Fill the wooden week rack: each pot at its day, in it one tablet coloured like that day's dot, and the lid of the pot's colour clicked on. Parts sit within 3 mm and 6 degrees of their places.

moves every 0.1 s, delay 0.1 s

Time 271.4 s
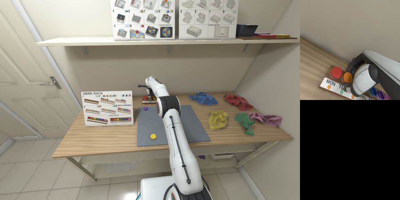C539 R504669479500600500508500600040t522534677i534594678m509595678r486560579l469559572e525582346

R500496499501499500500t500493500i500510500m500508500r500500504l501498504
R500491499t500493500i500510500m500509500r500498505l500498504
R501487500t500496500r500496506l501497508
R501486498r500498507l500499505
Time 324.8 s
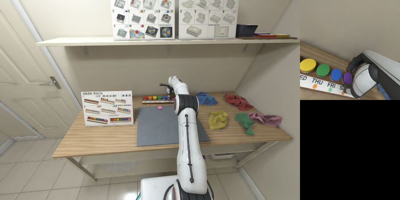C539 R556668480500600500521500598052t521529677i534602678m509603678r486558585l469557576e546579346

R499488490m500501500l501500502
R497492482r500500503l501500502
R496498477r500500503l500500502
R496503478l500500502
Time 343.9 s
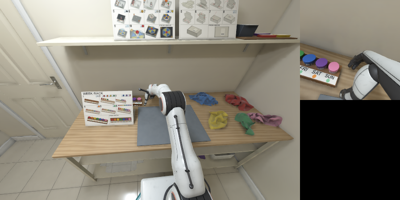C539 R494674469472596504512499599096t521508677i534625678m509626678r486557593l469555584e527571340

R534463483499497491500t500499500i500501500
R534463478499496491500
R533467473499495491500
R532470469499495491500
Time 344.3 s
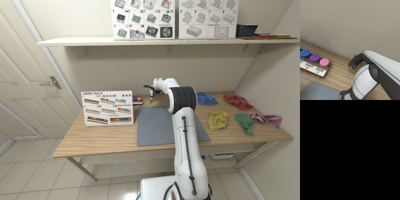C539 R509659462484599503506498600100t521506676i534627678m509627678r486557593l470555584e532560331

R529475467498496492500
R526480469498497492500
R520487474498497493500
R515490478498498495500
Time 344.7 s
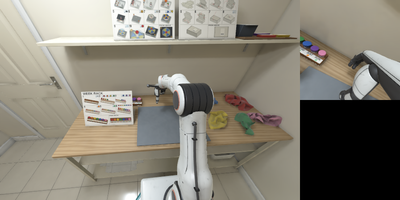C539 R521649449495600502500498600100t521506676i534627678m509627678r486557593l470555584e536549318

R510494485499499497500
R507496490499499498500
hold
hold
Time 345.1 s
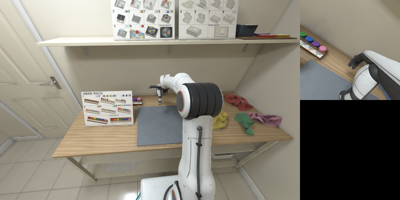C539 R525647443499600501499499600100t521506676i534627678m509627678r486557593l470555584e537545312

R500499499
hold
hold
hold
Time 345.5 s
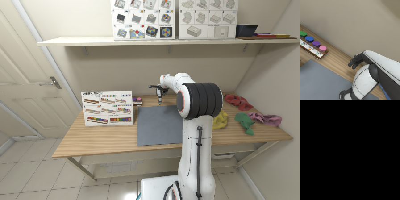C539 R525647443499600500498500600100t521506676i534627678m509627678r486557593l470555584e537545312

hold
hold
hold
hold
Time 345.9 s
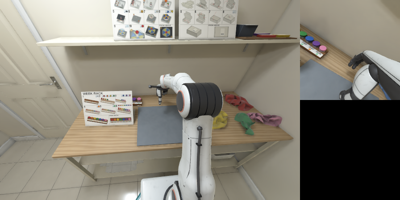C539 R525647443499600500498500600100t521506676i534627678m509627678r486557593l470555584e537545312

done
